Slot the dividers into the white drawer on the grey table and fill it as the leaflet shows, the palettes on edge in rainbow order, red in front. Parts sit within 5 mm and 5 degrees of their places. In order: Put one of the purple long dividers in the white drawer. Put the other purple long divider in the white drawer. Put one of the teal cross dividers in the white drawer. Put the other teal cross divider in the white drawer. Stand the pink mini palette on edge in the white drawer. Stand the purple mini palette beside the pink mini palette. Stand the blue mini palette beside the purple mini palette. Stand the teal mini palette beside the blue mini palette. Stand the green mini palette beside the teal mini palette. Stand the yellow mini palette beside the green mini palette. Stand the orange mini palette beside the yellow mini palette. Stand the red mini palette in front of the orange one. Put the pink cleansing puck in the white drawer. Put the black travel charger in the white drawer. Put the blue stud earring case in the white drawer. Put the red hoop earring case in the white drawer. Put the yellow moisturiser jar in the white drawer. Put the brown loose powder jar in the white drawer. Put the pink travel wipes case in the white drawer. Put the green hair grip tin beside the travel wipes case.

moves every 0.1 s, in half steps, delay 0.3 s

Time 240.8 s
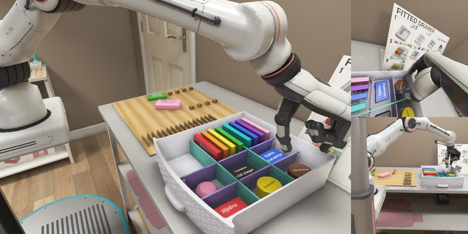C527 R570573354506600506599494488034t526530677i521609678m509561607r486557594l470555585e439488388

Rt487570447i512531476m501610474r492627499l471607517
Rt480537472i507514486l485577483
Rt488509496i504503498m500507494r500521485l498527484
Rt496494510i503492509m500471519r501490508l501504496
Rt492483520i503472524m500392527r504423526l505467517
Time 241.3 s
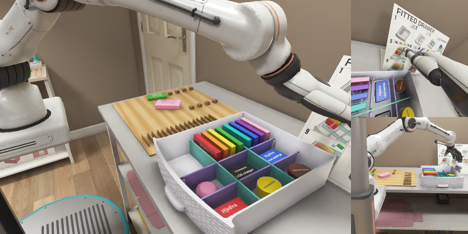C527 R570573354506600506599494488043t590642607i536700641m506712651r476689654l442653639e439488388

Rt479475523i502465526m501351473r509366487l517408507
Rt467473520i502474517m502387421r509380429l524393461
Ri501487507m501454426r507440420l517430431
Rt486493500i500488506r501490456l511480449
Rt498497498m500500491r500500489
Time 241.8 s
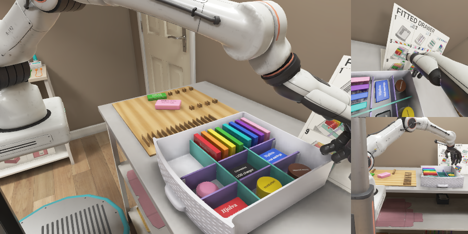C527 R570573354506600506599495488000t567624630i541671665m507575651r482581655l456595646e439488388

Rt500498499m500501493r500502492l501502494
R498492502t500498500r500500497l501500497
R496480501500500502500t499499500r500500497l500500497
R480476498496498507500r500501498l500501498
R456484495492494517500r500501498l500501499
